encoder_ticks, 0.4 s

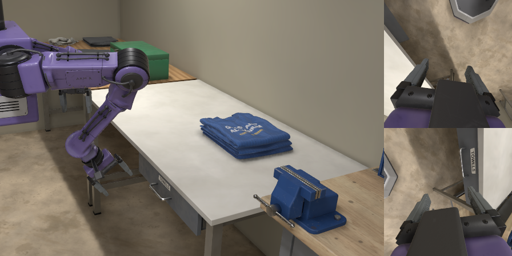R joints 100 23 23 132 -152 -76 80, 360 -156 825, 58 9 -81, 81 -3 58, 94. L joints 38 79 125 141 -79 -103 -31, 338 254 952, 5 0 -100, -84 54 -4, 92. Torso joints 827. Base. Camera -56 -1396 1546, 46 81 -37, 88 -47 5
3182,2311,2307,3553,321,1185,2962,94,2480,2945,3472,3647,1151,879,1690,92,827,0,0,2048

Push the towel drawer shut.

done
